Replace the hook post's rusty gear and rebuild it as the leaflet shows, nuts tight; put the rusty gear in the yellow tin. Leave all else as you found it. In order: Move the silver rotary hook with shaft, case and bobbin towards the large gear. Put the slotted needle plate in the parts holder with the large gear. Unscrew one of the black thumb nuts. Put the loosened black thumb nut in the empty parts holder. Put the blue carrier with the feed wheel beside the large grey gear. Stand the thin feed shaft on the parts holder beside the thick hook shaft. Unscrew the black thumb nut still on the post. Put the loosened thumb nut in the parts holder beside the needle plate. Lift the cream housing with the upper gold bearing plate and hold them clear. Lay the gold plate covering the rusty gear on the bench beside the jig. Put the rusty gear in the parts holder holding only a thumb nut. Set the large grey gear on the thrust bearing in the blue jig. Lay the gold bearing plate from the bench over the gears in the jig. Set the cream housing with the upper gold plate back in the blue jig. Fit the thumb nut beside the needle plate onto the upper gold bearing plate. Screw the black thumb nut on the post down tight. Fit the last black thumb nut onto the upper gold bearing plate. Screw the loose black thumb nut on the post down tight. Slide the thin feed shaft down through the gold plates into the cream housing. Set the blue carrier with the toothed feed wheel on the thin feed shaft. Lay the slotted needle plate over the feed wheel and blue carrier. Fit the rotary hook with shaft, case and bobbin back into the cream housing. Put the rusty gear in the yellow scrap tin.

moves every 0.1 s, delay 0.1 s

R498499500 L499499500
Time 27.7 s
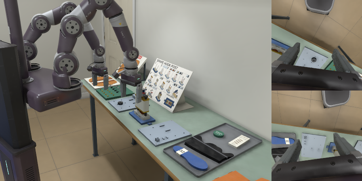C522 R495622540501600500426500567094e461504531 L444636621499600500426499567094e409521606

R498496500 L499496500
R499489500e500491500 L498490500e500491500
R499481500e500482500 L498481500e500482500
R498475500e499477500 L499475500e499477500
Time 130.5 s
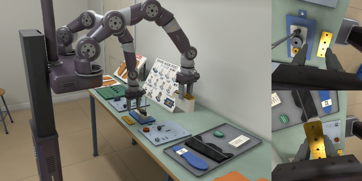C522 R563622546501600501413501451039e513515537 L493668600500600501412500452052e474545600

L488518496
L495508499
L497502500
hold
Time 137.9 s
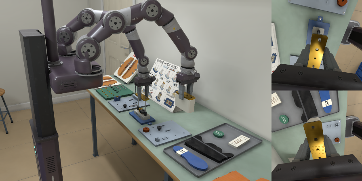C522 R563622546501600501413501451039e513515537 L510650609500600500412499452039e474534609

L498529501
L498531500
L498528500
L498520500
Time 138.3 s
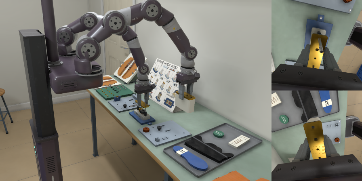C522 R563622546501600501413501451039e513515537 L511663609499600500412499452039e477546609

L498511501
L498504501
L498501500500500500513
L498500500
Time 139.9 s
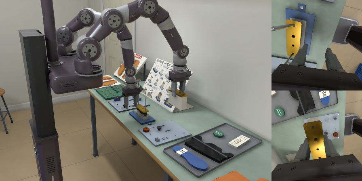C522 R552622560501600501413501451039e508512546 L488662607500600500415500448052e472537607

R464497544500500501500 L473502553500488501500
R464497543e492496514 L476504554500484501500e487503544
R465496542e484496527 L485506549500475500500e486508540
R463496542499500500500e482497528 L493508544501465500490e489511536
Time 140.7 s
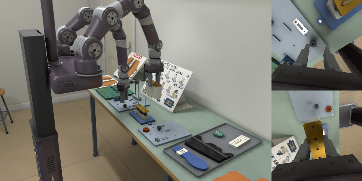C522 R523623596501600500413500451039e492509568 L480668641499600500473500404042e466543634

R466498539 L501506505500491500500
R470498535
R479502524 L500499500501500499500
R488507512 L499499499
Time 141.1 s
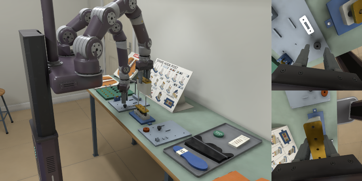C522 R511624611500600500413500451039e485511576 L481670642499600500481500402042e466545635

R496506503
hold
hold
hold
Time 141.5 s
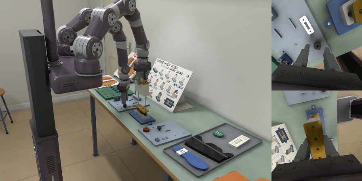C522 R510626612500600500413500451039e485513578 L481670642500600500481500402042e466545635

hold
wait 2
R500497498 L500499499
R501497497 L501499498
hold
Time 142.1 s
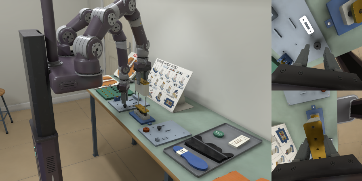C522 R510627611500600500413500451039e485513578 L481670642500600500481500402042e466545635

hold
hold
R498501499 L498508499
R498507499 L498517498
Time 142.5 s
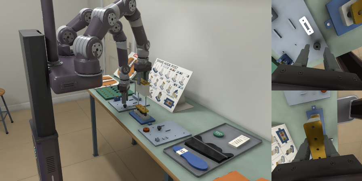C522 R510627611500600500413500451039e486513578 L481670642500600500481500402042e466547635

R498511499 L499520498
R500510500 L500517499
R499508499 L499510499
R499504499
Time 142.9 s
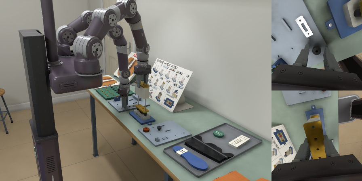C522 R510633611500600500413500451039e487518580 L481679642499600500481500402042e467554635

hold
R499497499
hold
L499499499500500500460
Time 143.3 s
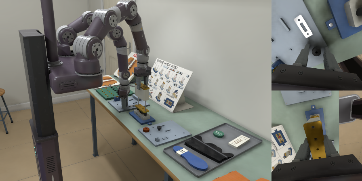C522 R510634611500600500413500451039e487518580 L481679642500600500481500402042e467554635

R499496499 L499499499500500500460
L499499499500500500472
hold
hold
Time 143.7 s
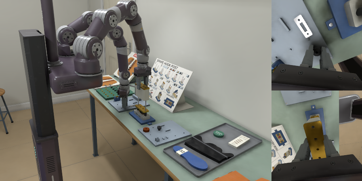C522 R510634611500600500413500451039e487518580 L481679642500600500481500402022e467554635

hold
R499504499
R499513499
R499522498
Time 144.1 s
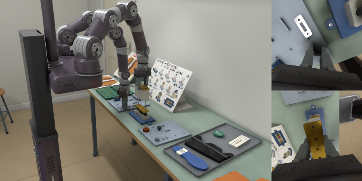C522 R510637611500600500413500451039e488521581 L481679642500600500481500402022e467554635

R499526498
R499524499
R499519499
R499512499
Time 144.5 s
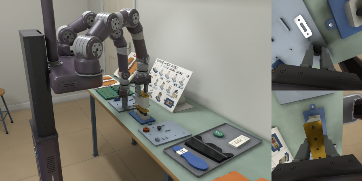C522 R510649611500600500413500451039e490530584 L481679642500600500481500402022e467554635

R499507498
R499501499
hold
hold
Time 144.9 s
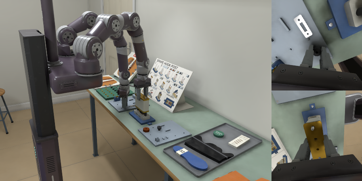C522 R510652611500600500413500451039e490532585 L481679642500600500481500402022e467554635

hold
R499498499
R499499499
hold
R499500499500500500517
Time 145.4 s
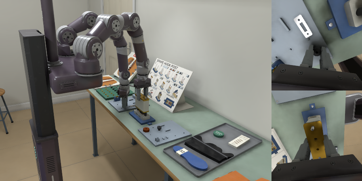C522 R510652611500600500413500451039e491533585 L481679642500600500481500402022e467554635

hold
hold
L500499500
hold
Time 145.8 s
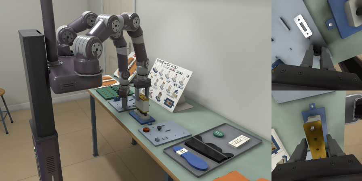C522 R510652611500600500413500451056e491533585 L481679642500600500481500402022e467554635

hold
hold
R499490498 L499492499
R501483495 L500483499
R509483480 L503471497
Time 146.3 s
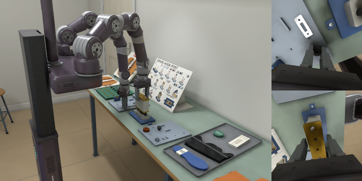C522 R510650611500600500413500451056e490530584 L481677642500600500481500402022e466551635

R518490464 L506462495
R525497453 L514456490
R527502450500497500500 L521455486
R526511450500488499500 L524455485
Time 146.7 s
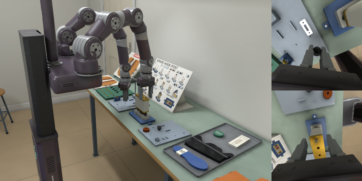C522 R518647596500600500413500451056e499526574 L485662639500600501481501402022e466536630

R524520453500477499487 L524455484
R520528459500467499500 L524456483
R517532465500461499500 L525460481
R516533469500460499500 L523472474
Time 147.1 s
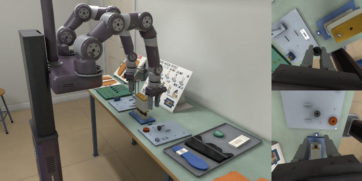C522 R528656578500600501436501423043e509535564 L495644633500600501481501402022e465523623

R514532472499463499500 L521484469
R510527479500473499500 L515496474
R505520488500483499500 L508503484
R501511495500492499500 L503504493
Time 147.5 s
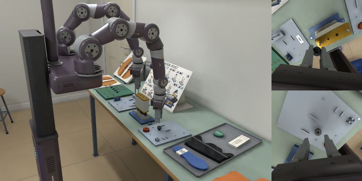C522 R534669568500600501476501403043e515546558 L503638622499600501481501402022e467523616

hold
hold
hold
hold
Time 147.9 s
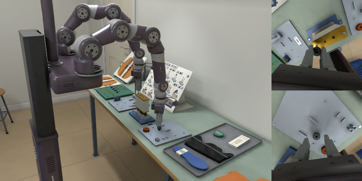C522 R534671567501600501481501402043e515547558 L504639622500600501481500402022e467523616

hold
hold
hold
R499499501 L498499501
hold
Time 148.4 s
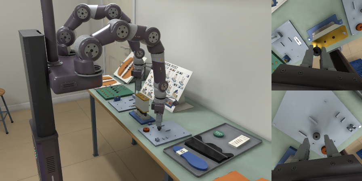C522 R534671567501600501480501402043e515547558 L504639622500600501481501402022e467523616

hold
hold
R500508499 L499502500500499500500
R500516499 L498505500
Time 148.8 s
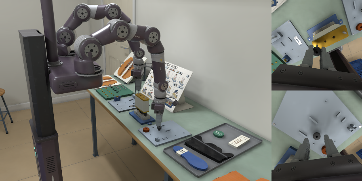C522 R534671568501600501480501402043e515548558 L504639622500600501481501402022e467524616

R500520499 L498506500
R500517500 L499505500
R499510500 L499503500
R499503500
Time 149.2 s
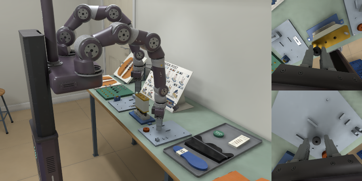C522 R534679567500600501480501402043e515555558 L503642622499600501482500402022e468526616

hold
hold
R499498500500500500460
R499499500500500500460
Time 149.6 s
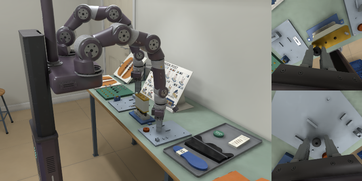C522 R535679567501600501480501402041e515555558 L503642622499600501482500402022e468526616

R499499500500500500474
hold
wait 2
L499503500
L499506500500504500500
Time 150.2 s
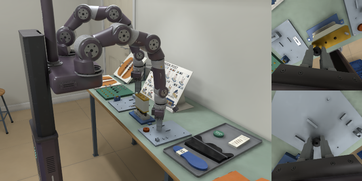C522 R535679567501600501480501402023e516555558 L503643622499600501482500402022e468526616

L499504500500523500500
L499500500500544500500
L499499500500555500500
L499499500500557500500
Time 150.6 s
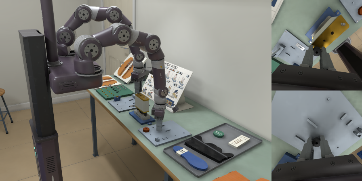C522 R534679567501600501480501402023e515555558 L503644622499600501434500425022e468527616

L499499500500557500500
L499499500500557500500
L499499500500557500500
L499499499500557500500
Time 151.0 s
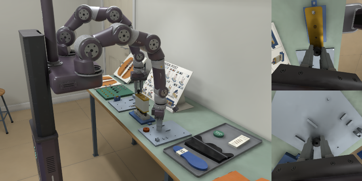C522 R535679567501600501480501402023e516555558 L503644622499600500400499497022e468527616

L498499499500557500500
L498499499500558500500
L498499500500558501500
L498499500500558501500
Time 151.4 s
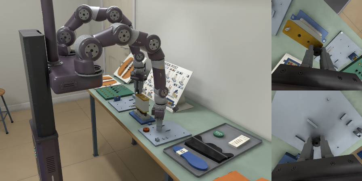C522 R535679567501600501481501402023e516555558 L504644622499600500431499572022e468527616

L498499500500557500500
L498499500500557500500
L498499500500558500500
L498499500500558500500
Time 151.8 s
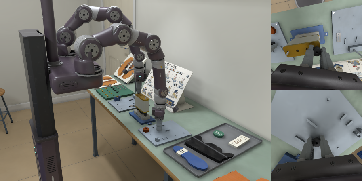C522 R535679567501600501480501402023e516555558 L504644622499600500507500600022e469527616

L498499500500557500500
L498499501500558500500
L498499501500558500500
L498499501500554500500
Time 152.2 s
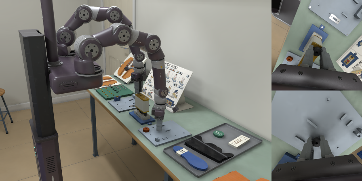C522 R535679567501600501480501402023e516555558 L504644621499600500579501562022e469527616

L498499501500534500500
L498499501500514500500
hold
hold
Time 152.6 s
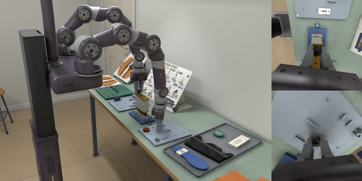C522 R535679567501600501480501402023e516555558 L504644621499600500594501535022e469527616

L498499501500500500513
hold
L499499501500499500500
hold
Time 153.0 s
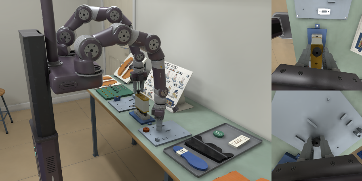C522 R534679567501600501481501402023e516555558 L503644622499600500594501535035e469527616

hold
hold
L499499499
L498499493
L496500486
